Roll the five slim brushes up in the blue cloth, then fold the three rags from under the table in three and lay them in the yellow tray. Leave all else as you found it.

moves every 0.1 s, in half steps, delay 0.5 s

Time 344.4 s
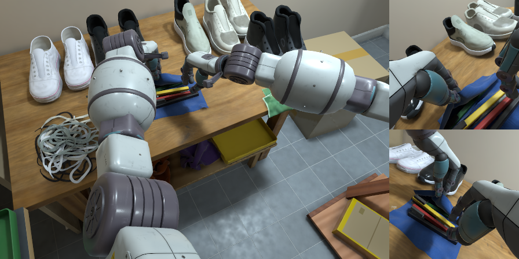C556 R499656402473596512452476585014t522540653i530574655m506575655e634607328 L469659418514599507501506400000t521448655i530432655m506438655e476597277

R474538476504510501500t500501500i500499500m500499500
R486536488t500505499i500497499m500499499
R494530493t501508498i499494499m500497499
R502518501t499495502i500504502m500501501
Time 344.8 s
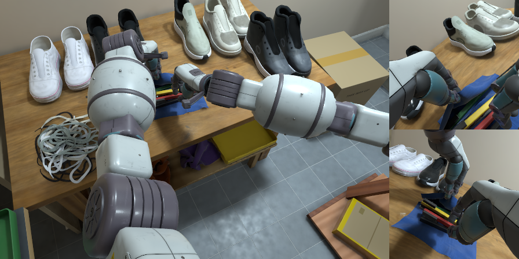C556 R490660395473594521465470589007t522545652i530571654m506573654e625616321 L469659418514599507501507400000t521448655i530432655m506438655e476597277

Ri500506502
hold
R499500498
hold
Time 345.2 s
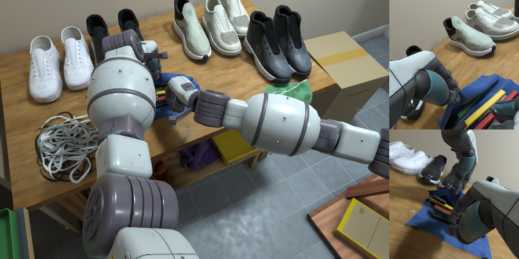C556 R486668391474593526471467590000t522549651i530568653m506572653e617623315 L469659418514599507501507400000t521448655i530432655m506438655e476597277

hold
L500502500
hold
L499502498
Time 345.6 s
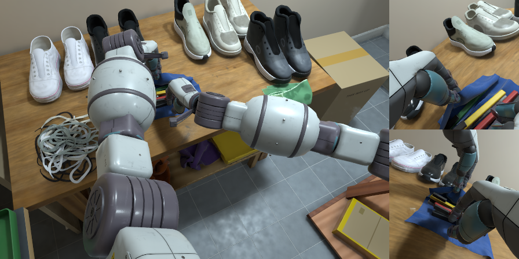C556 R486669391474593526471467590010t521543653i530573655m506573654e617624314 L469659418514599507501507400000t521448655i530432655m506438655e476597277

hold
hold
hold
hold
R499506502
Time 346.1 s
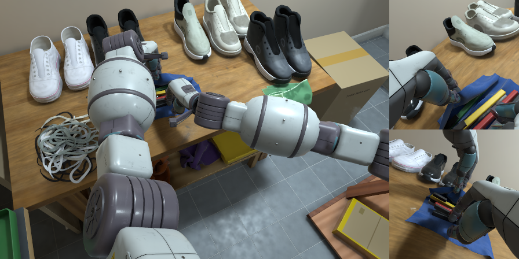C556 R486669391474593526471467590010t521543653i530573655m506573654e617624314 L469659418514599507501507400000t521448655i530432655m506438655e476597277

R497514505e496498501
R497518505e496500501
R497516505e496500499
hold
R501508502t500498500
hold
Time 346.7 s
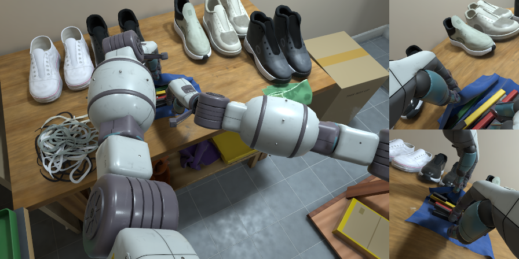C556 R486670392474593526471467590010t521543653i530573655m506573654e617624314 L469659418514599507501507400000t521448655i530432655m506438655e476597276

Rt500497501
Rt500496501 L499500502
Rt500495501
Rt500492501i500503500m500503500
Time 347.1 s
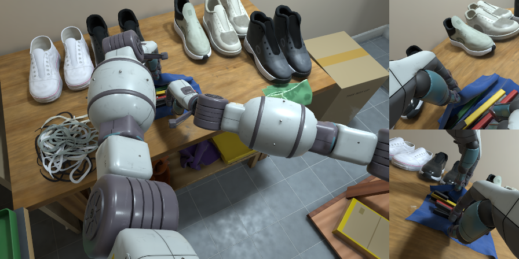C556 R485672392473593526471467590008t521545653i530573655m506573654e616623314 L469659418514599507501507400000t521448655i530432655m506438655e476597276

R499506502496502499500t499487501i500506500m500507500
R499504502491500497500t499482501i500509500m500509500
R501504502488500495500t499477501i500510500m500511500
R502506501491500497500t499476501i500509500m500509500
R502508499491500497500t499479501i500506500m500506500
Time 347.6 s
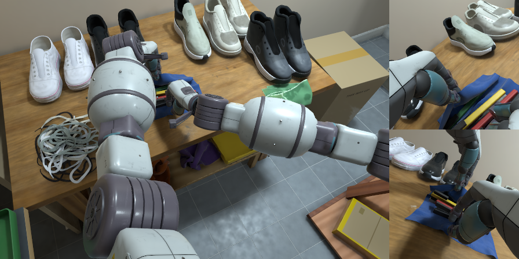C556 R485672392474593525471467590008t522545652i530573655m506573654e616623314 L469659418514599507501507400000t521448655i530432655m506438655e476597277

R502510499493500496500t499482501m500504500
R502510499493500498500
R501512498493500498500t498488501
R501512498495500497500
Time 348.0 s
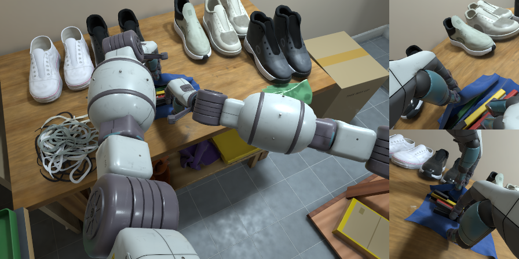C556 R485671393475595520471473592031t522533652i530584654m506584654e615621316 L469659418514599507501507400000t521448655i530432655m506438655e476597277

R501510498495500497500t497491501
hold
R503510497498500499500t498494501m500501501
Rt498495502
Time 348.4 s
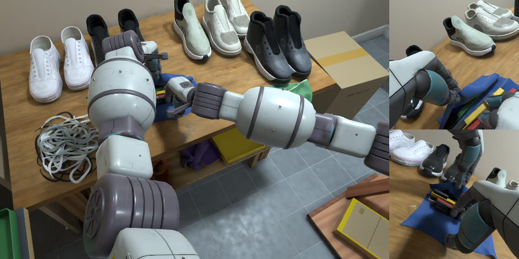C556 R486671393477596514471479593044t523524652i530588655m506588654e614620317 L469659418514599507501507400000t521448655i530432655m506438655e476597277

Rt498496502
Rt498497501
R502512499t498497500
Rt497498500m500499500
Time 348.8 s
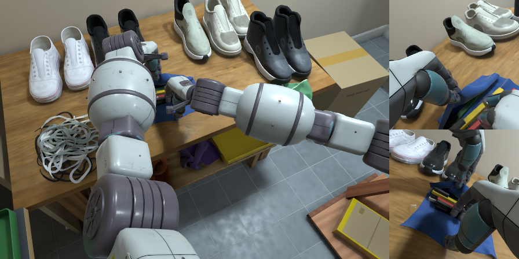C556 R486671393478597511470482594046t522522653i530588655m506589654e613619318 L469659418514599507501507400000t521448655i530432655m506438655e476597277

Rt497499500
Rt497500500
hold
Rt497501500
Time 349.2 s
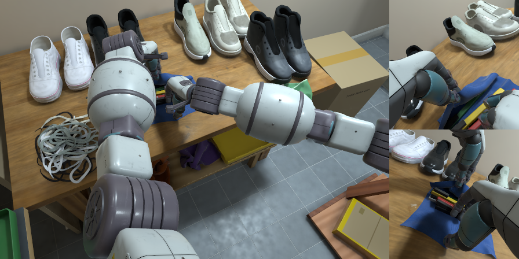C556 R486671392478597511470483594045t522523654i530588655m506589655e613619318 L469659418514599507501507400000t521448655i530432655m506438655e476597277

Rt497502500
hold
Rt498503499
R502512501499500498500t498501499i500501500m500501500
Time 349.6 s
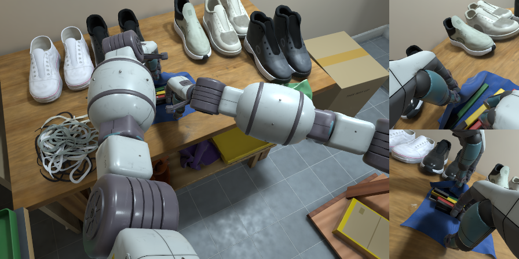C556 R486671392478597510470483594044t521524654i530588655m506588655e613619318 L469659418514599507501507400000t521448655i530432655m506438655e476597277

R502512501493500496500t498497499i500505500m500505500
R501510502486500496500t498491499i500508500m500509499
R502508501488500495500t499486500i500510500m500514500
R504508499493500498500t500482500i500510500m500517500
R503506497t500484500m500514500
R505506496498500499500t500486499
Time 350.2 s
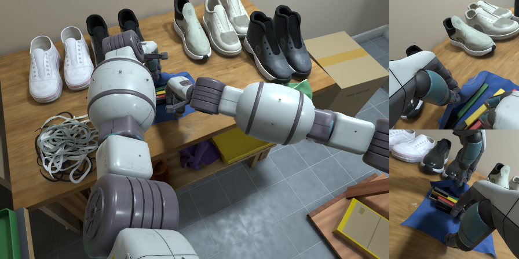C556 R486671392479597509470485594041t521527653i530589655m506588655e613619318 L469659418514599507501507400000t521448655i530432655m506438655e476597277

Rt500490499
R503506497m500499500
R503506495t500497500
R505504494498500501500t501499501m500497501e507498502
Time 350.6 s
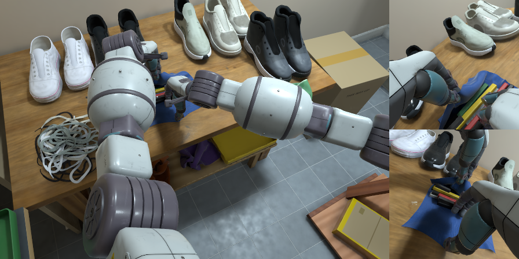C556 R486672392481598502470492595070t520513653i530602655m506606654e612618319 L469659418514599507501507400000t521448654i530432655m506438655e476597277

Rt501500501m500496501e506496505
R503504497t501501501
Rt500502501m500497500
Rt500503501
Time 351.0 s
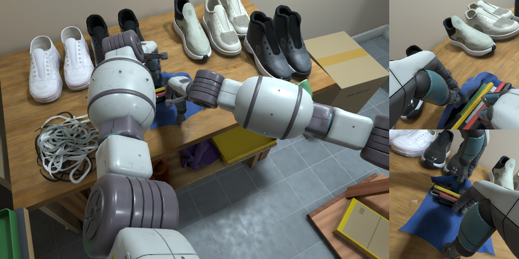C556 R487672391481598502470493595078t520507652i530602655m506608654e612618319 L469659418514599507501507400000t521448654i530432655m506438655e476597277

Rt500503500
Rt500503500
Rt500504500
Rt500504500
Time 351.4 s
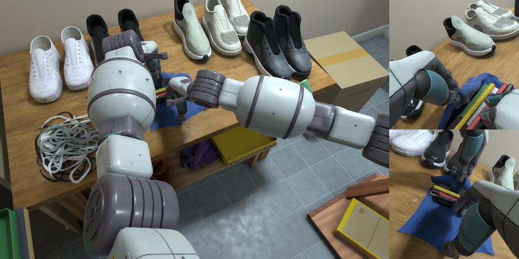C556 R487672391481598501470494595074t521508653i530602655m506604655e613617320 L469659418514599507501507400000t521448654i530432655m506438655e476597277

hold
R500502500t500501500i500497500m500497500
R501490498t500504500i500494500m500494500
R503472497t500507500i500491500m500491500
R506454500t500510500i500490500m500490500
R511450509502498501500t500511500i500489500m500489500
R523466527507492502500t500511500i500495500m500495500
R527482542512486505500t500509500i500495500m500495500
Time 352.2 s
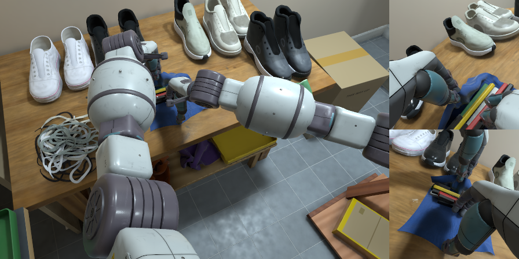C556 R487672390481598500470494595070t522512654i530602655m506603655e613617320 L469659418514599507501507400000t521448654i530432655m506438655e476597277

R529490550514484506500t500502499m500498499e544486516
R530492552514484506500i500499500m500499500e543484517
R532494551514484506500t499502500i500499500m500499500e539486513
R529496550512486507500t500505500i500497500m500499500e536486510
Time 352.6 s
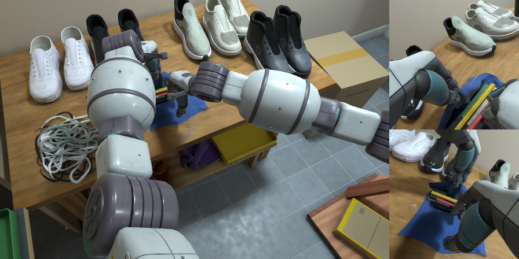C556 R489663391481598502469492595045t522523654i530588655m506589655e617615322 L469659418514599507501507400000t521448654i530432655m506438655e476597277

R531496549512486507500t500499500i500499500m500499500
R529496550514486506500t500501500
R532498551514486506500
R528500550512486507500i500501500
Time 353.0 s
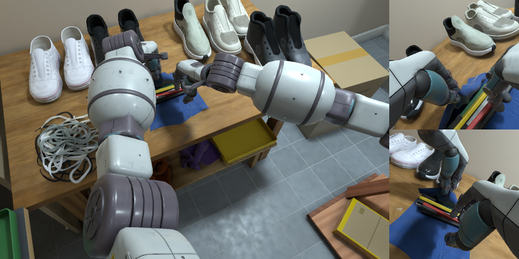C556 R495661401477597509460482590038t522528653i530586655m506586654e624613325 L469659418514599507501507400000t521448654i530432655m506438655e476597277

R524506551510486505500
R516518545509490503500
R508536533505496503500
R499550517
